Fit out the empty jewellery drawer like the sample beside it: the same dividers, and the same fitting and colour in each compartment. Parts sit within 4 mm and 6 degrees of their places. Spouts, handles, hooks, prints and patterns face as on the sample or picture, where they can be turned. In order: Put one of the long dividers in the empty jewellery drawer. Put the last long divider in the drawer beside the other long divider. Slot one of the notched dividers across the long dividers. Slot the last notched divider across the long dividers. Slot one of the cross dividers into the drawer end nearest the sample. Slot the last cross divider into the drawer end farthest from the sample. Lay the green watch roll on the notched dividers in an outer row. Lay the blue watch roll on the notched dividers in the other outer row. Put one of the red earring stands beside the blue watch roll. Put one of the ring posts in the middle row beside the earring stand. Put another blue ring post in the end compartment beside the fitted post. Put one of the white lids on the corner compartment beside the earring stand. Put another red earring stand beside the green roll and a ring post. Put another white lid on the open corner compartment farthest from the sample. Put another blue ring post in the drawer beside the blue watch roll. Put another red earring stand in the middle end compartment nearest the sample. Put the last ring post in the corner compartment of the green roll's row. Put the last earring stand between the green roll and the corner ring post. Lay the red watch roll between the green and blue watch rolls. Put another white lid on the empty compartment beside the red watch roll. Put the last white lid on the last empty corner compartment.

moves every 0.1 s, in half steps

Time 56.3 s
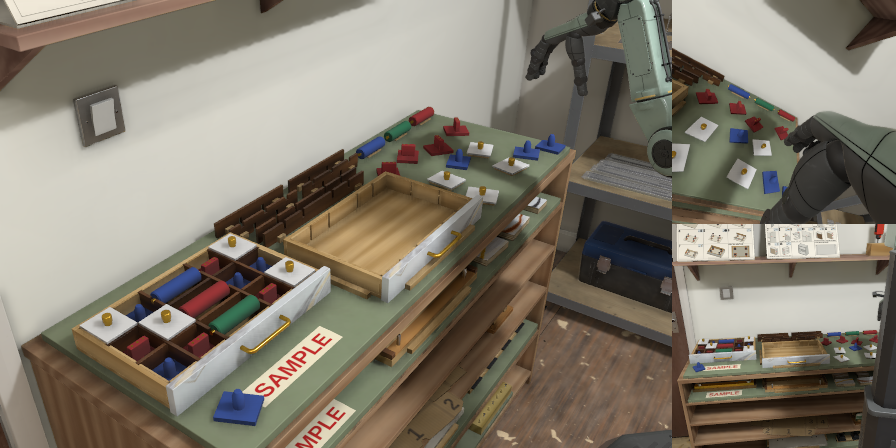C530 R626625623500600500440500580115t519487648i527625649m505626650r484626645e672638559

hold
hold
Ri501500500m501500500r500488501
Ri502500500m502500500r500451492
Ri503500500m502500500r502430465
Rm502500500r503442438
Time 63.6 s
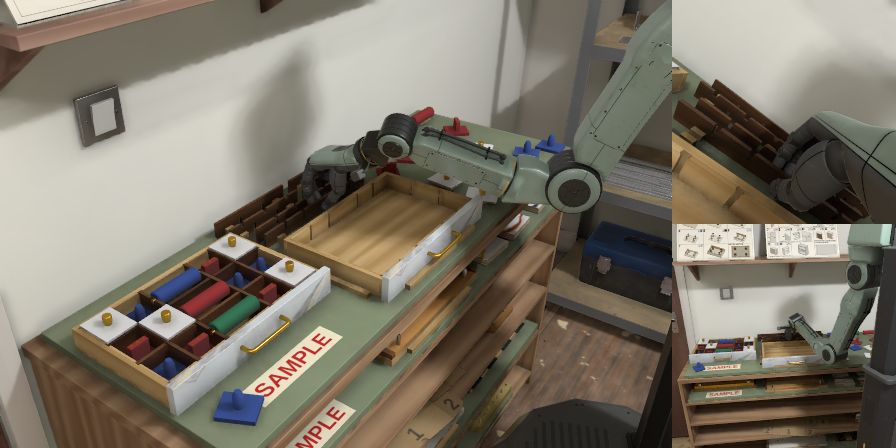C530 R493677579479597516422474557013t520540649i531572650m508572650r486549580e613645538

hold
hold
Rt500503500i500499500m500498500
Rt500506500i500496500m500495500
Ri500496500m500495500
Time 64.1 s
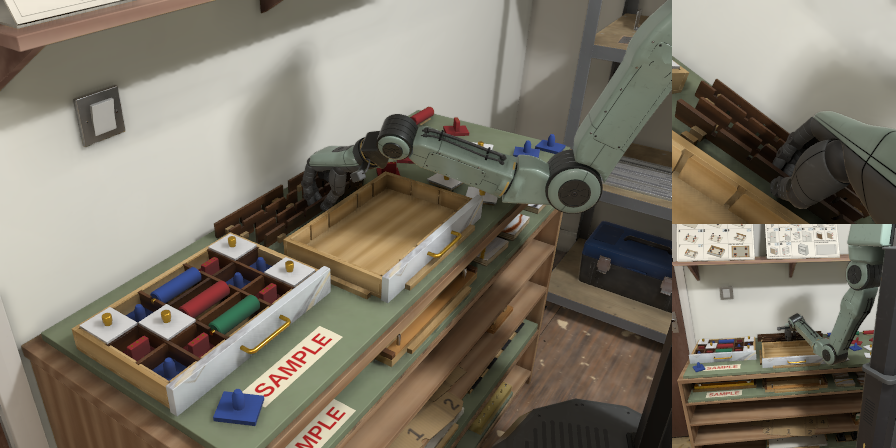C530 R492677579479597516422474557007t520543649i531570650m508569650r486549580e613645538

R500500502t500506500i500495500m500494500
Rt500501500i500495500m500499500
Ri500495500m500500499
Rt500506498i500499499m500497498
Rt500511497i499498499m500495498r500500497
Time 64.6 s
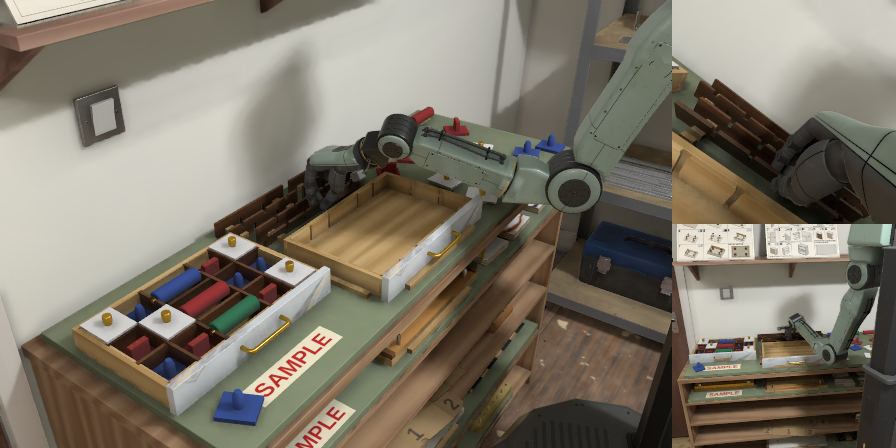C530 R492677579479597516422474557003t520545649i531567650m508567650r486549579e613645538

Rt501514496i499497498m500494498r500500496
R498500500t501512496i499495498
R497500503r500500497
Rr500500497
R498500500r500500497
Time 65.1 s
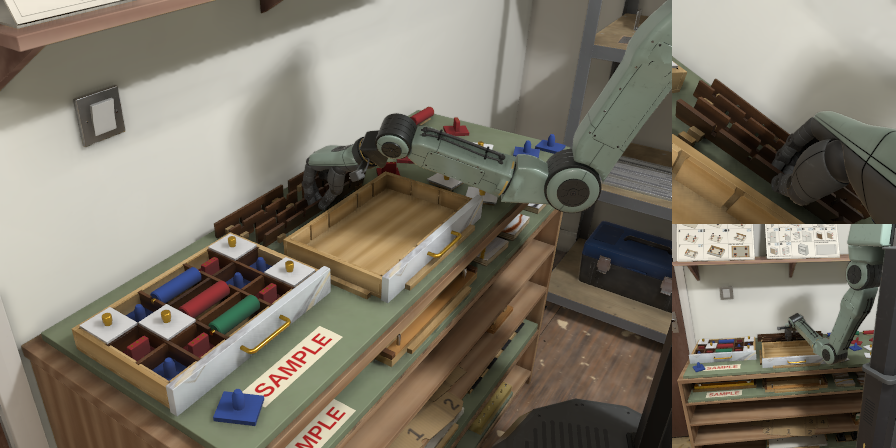C530 R492677580479597516422474557002t520546649i531567650m509566650r487549574e613645539

Rm499494497r500501497
Rr500501497
hold
Rr500501497
R500496500t501513496i498494498m499493497
R500480500t502520492i498491496m499490495r500501498
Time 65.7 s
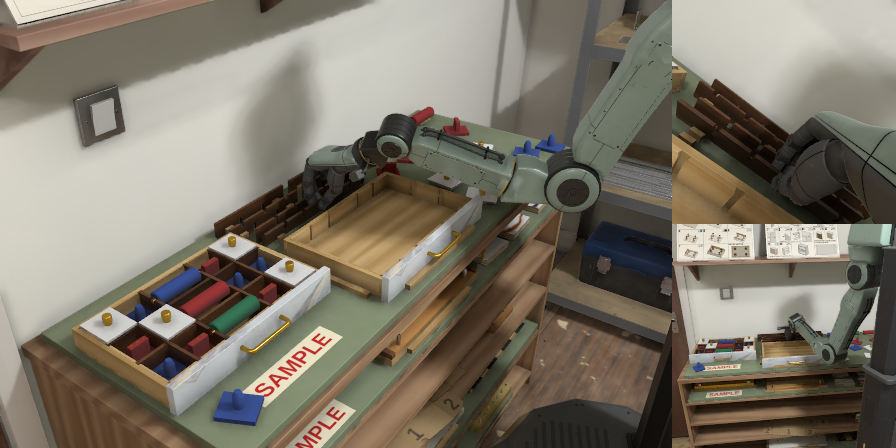C530 R492677579479597516422474557001t520546649i531567650m508566650r486550569e613645539

R500460500t503523491i498489495m499488494r500501499
R507442494500500502500
R518428488501502504500
R542434471503502505500
R567452455506502507500
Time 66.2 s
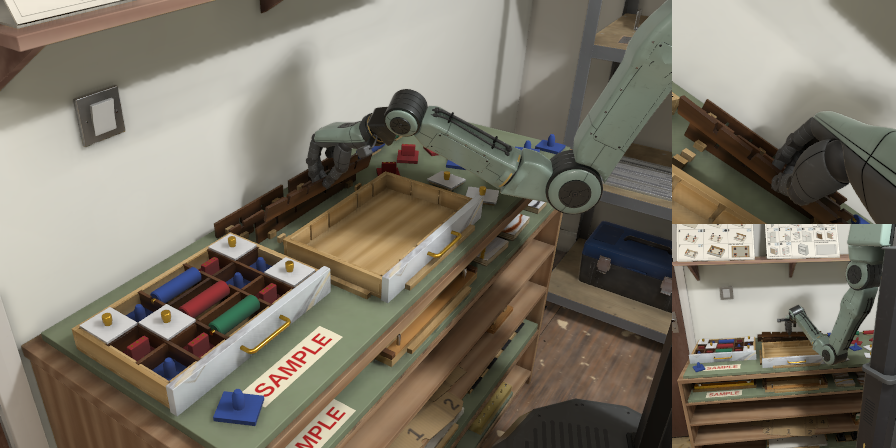C530 R496661576477596517424471558000t520547648i531567649m508566650r486551568e615646537

R581476444506502507500
R586490440504502507500
R582504446504502507500
R571512452503502505500
R548522468503502503500
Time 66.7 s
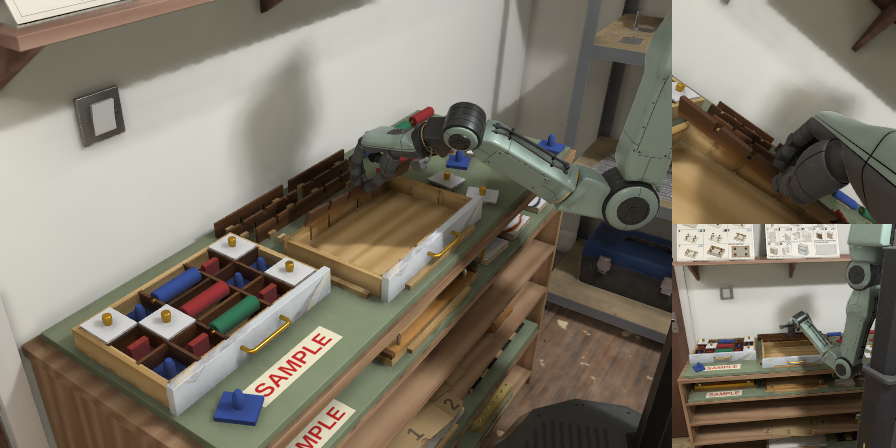C530 R518658562470593522427463558000t520547648i531567649m508566650r486551568e639651531

R523528484
R507520494
R501508498
hold
hold
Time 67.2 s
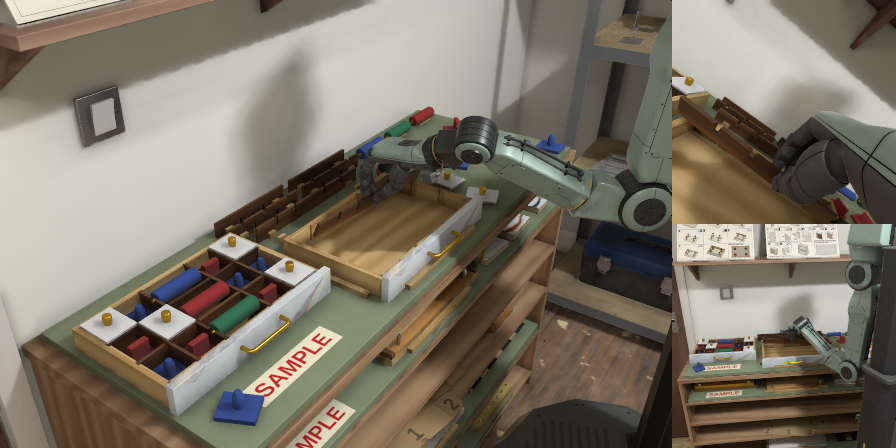C530 R521662560469592523428462558000t520547648i531567649m508566650r486551568e644651531

R500502500499496494500
R499506502499494486500
R497512503498494484500
R497514503499494486500
R498514500
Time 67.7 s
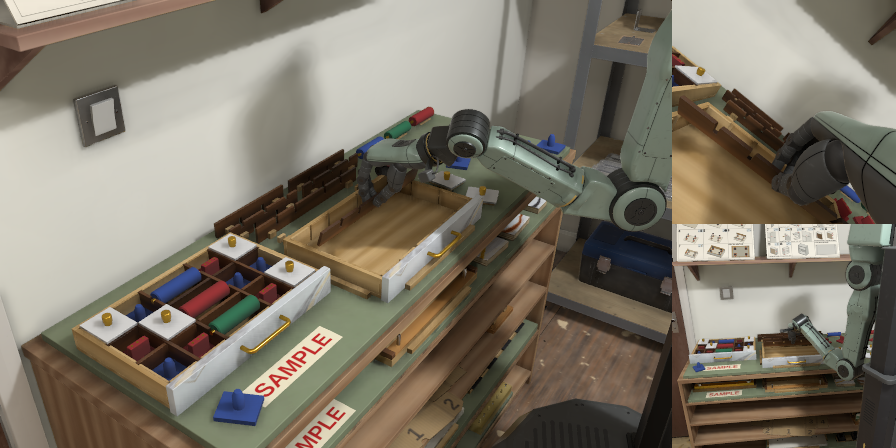C530 R521665560478595521422470554000t520547648i531567649m508566650r486551568e640651531

R500510500
R500504500
R500502500
R500502498498500500500
hold
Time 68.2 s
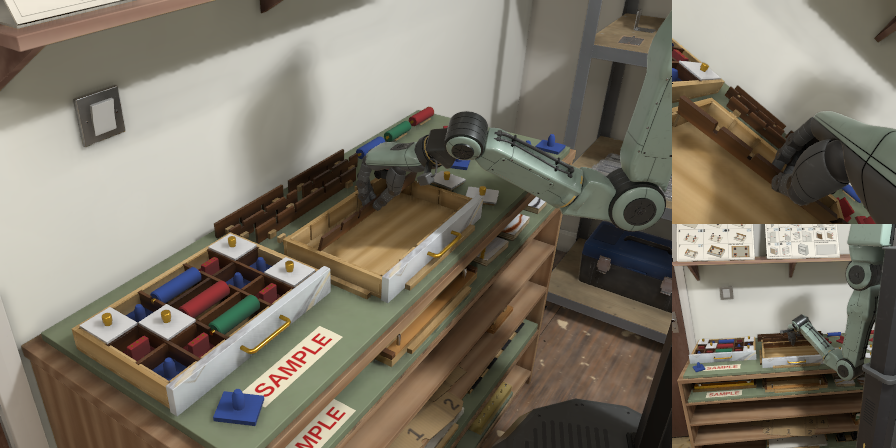C530 R521666560479596520421471554000t520547648i531567649m508566650r486551568e640651531

R502500501497500497500
R500502502494500493500
R493502506488500484500
R488504509482500478500
R491502506488500484500
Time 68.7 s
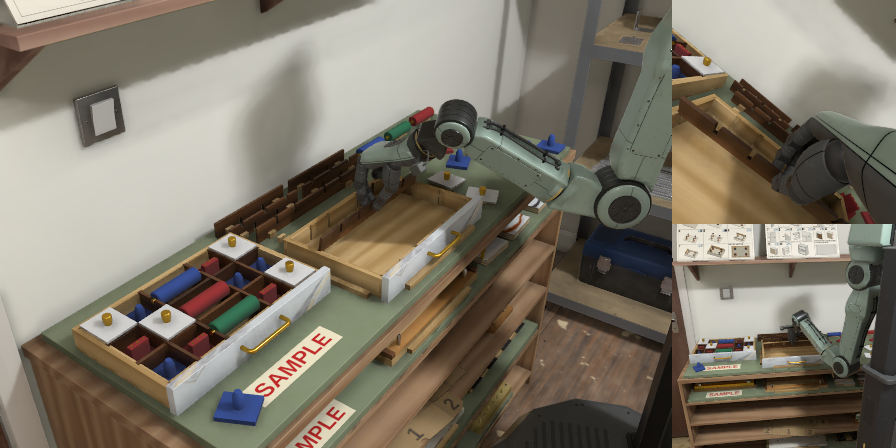C530 R520667561489599511419485556000t520547648i531567649m508566650r486551568e632650533

hold
hold
hold
hold
hold
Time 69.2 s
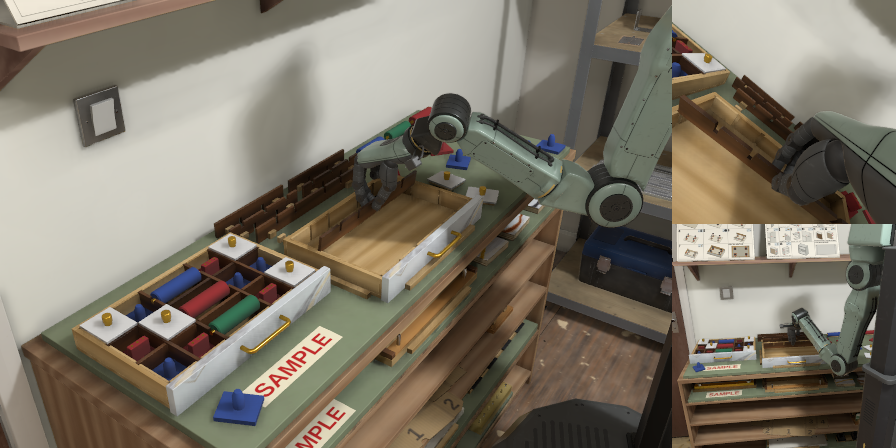C530 R520667561491599510418487556000t520547648i531567649m508566650r486551568e630650533

R498506500497500497500
R497512503494500491500
R495518503490500486500
R493524504490500484500
R495528503493500487500
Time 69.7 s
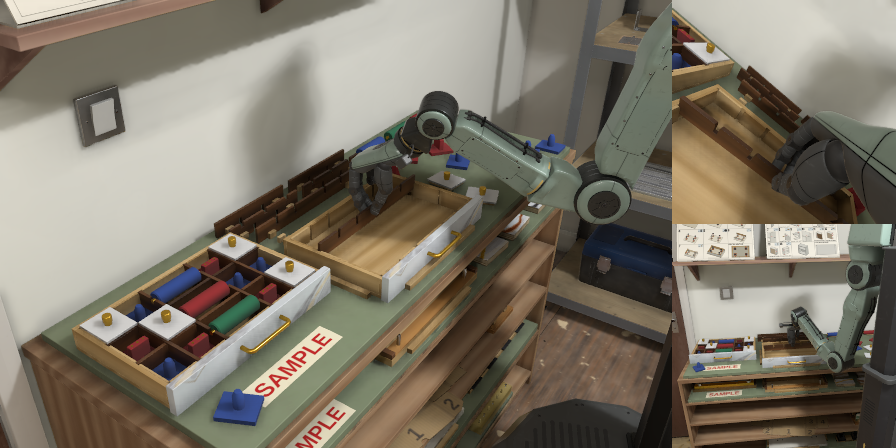C530 R519671561501600504418499557000t520547648i531567649m508566650r486551568e624648534

R497526503495500495500
R498518500
R500512500
R500510500
R500512500t501516494i498492497m500491495
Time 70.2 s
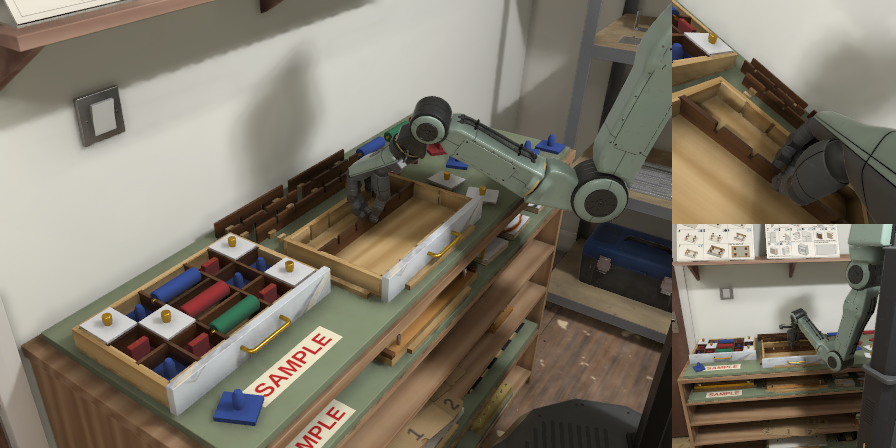C530 R519675561503600501418501557000t520547649i531566649m508566649r486551568e624648535

R500508500t500506498i499497499m500497498
R500502500t501500500i500501500m500501500
R500500500t501500500
Rt500500499i500501500m500501501
Rt500500499i500501500m500501500
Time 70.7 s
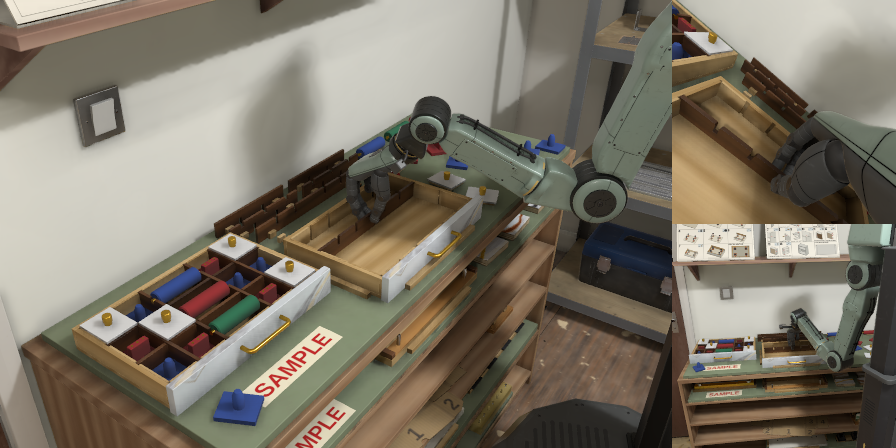C530 R519675561503600501418502557004t520544649i531568649m508567649r486551568e624648535

Rt500498500i500503500m500503500
Rt499495500i500506500m500506500r500499503
Rm500505500r500498507
R500496500t500498500i500502500m500502500r500497508
R500480500t500497500i500502500m500502500r500499507
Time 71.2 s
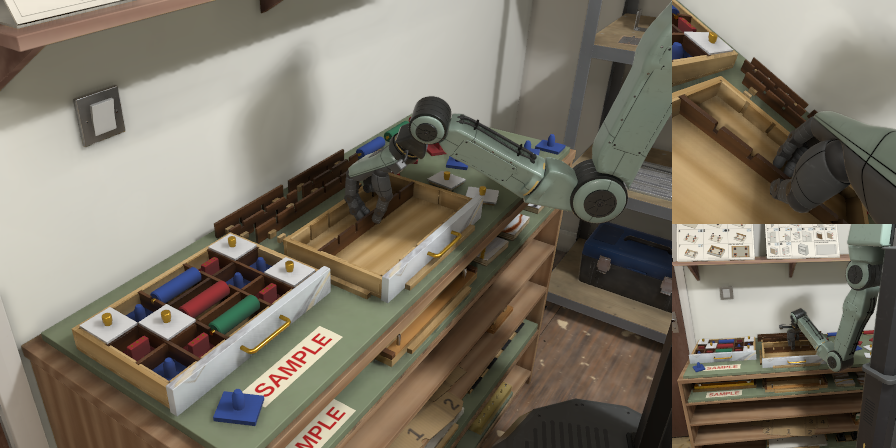C530 R519675561503600501418502557015t520540648i531574649m508573650r487549574e624648535

R497462503502500501500r500499505
R479448515506500507500r500500503
R460444530507502511500
R443458545508502515500r500500501
R429478554510502518500
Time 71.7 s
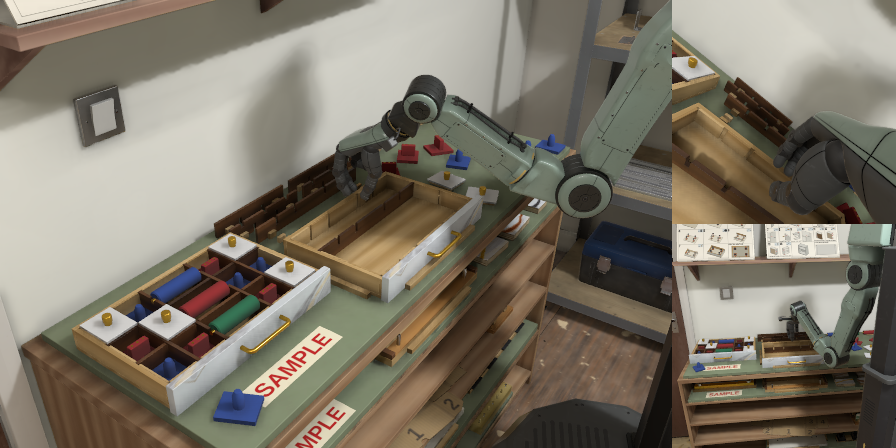C530 R510662568495600506418492557018t520537648i531575649m508574650r487548579e616646537

R423494557513502520500
R421504558513502521500
R429520554511500520500
R441536547508500517500
R462544530507502513500
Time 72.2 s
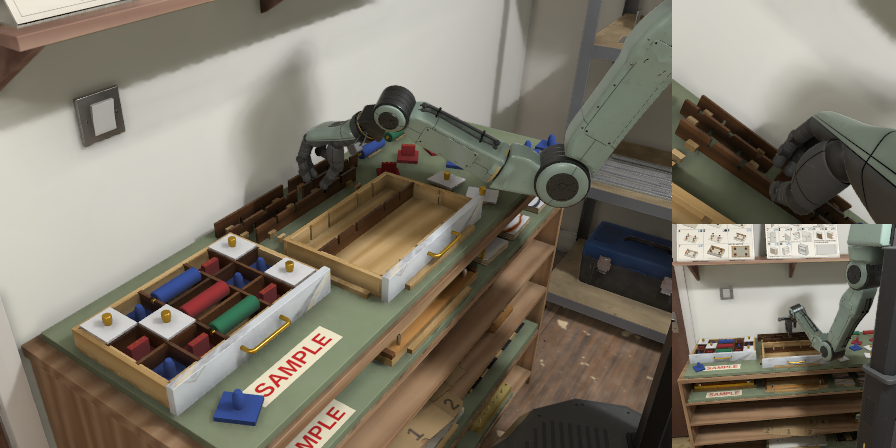C530 R490665583479597516422474557018t520537648i531575649m508574650r487548580e608643541

R482542512506502509500
R494526501503500505500
hold
R502502500
hold
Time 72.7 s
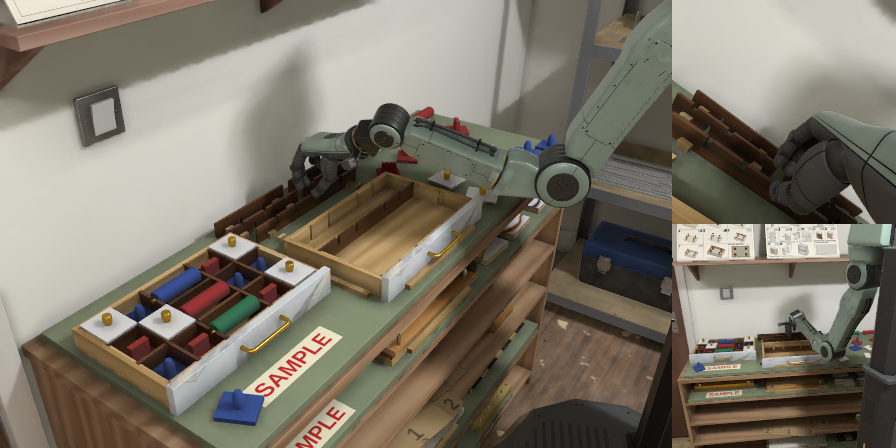C530 R487671585475595518423469556018t520537648i531575649m508574650r487548580e609643541

hold
hold
R500506500
R498514500
R500520500
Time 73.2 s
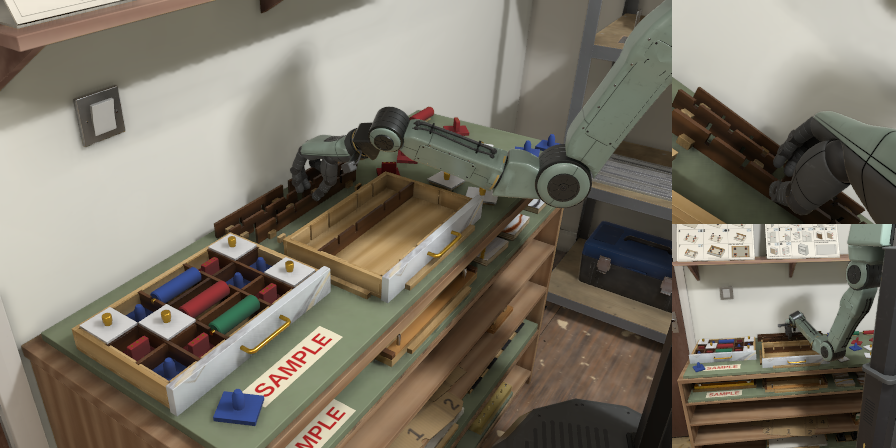C530 R487673585475595518423469556018t520537648i531575649m508574650r487548580e609643541

R500524500t500501500m500499500
R500524500t500504500i500497500m500495500
R500520500
R500512500t500504500i500497500m500495500
Rt500504500i500497500m500495500
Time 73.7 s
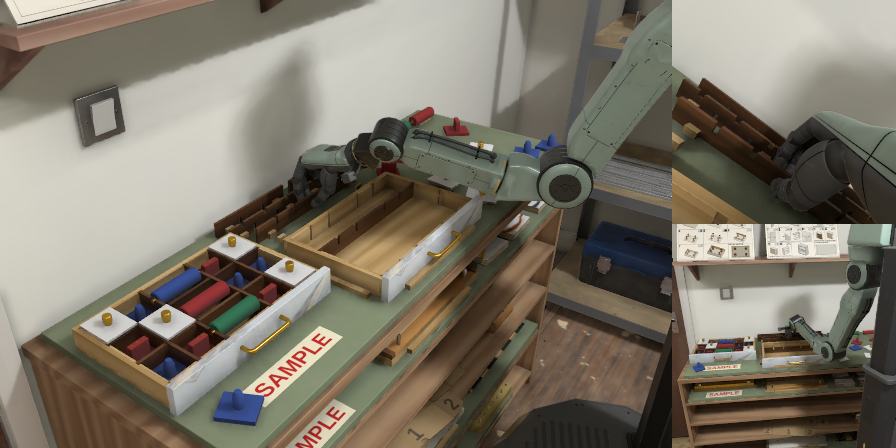C530 R487678585475595518423469556010t520542648i531572649m508569650r487548580e610643540

Ri500497500m500495500
Rt500504500i500496500m500495500
Rt500499500i500496501m500500499
Ri500496501
R500498500i500495500m500501499
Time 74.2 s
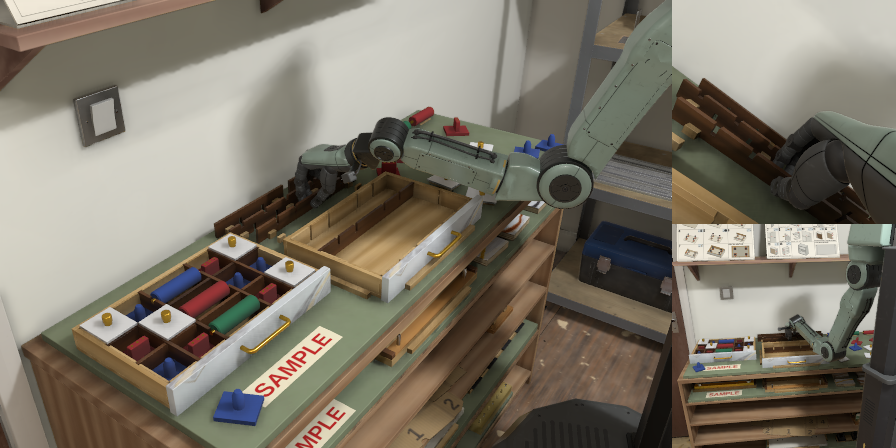C530 R487678585475595518423469556006t520542649i531566651m508567649r487548580e610643540

R500480500t500504499i499498499m500498500
R502460500t501512497i499496498m500495499r500500498
R509438494500500502500t502520493i498493496m499491496r500500496
R519426485t502523492i498490496m499490495
R544432467502502501500r500500496
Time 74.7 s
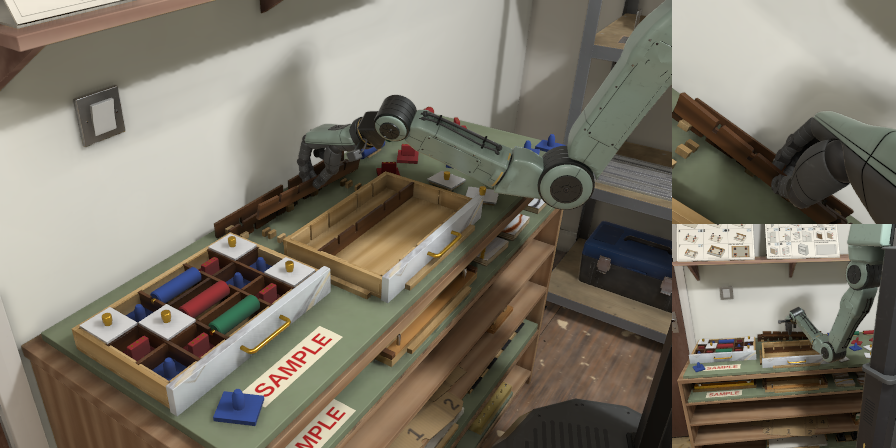C530 R490663583474595519424468556001t520545648i531565650m508565649r487548576e610644540

R566448449503502503500i498490496m499490495r500500497
R580470440r500500497
R586488436501502504500r500501497
R587498436501502504500
R587502436502502501500r500501497
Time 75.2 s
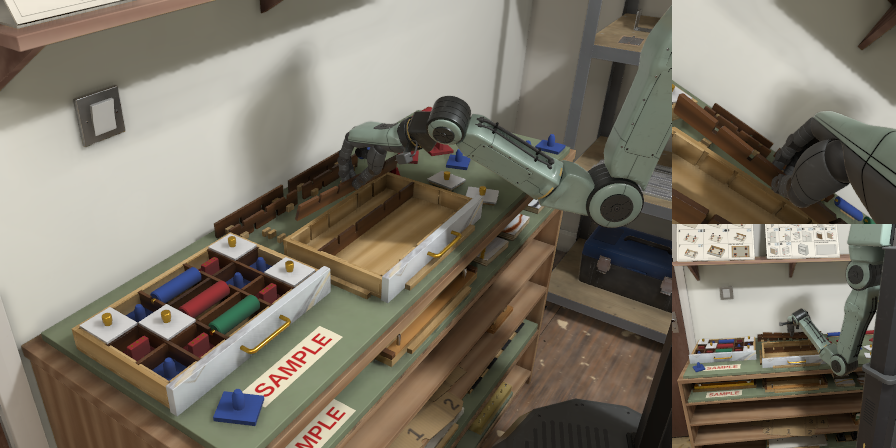C530 R513657566470593521426464557000t520545648i531565649m508565649r487549571e630650533

R587502434502502501500
R585504434501502504500r500501497
R580510440
R572516448500500502500
R545526466r500502499
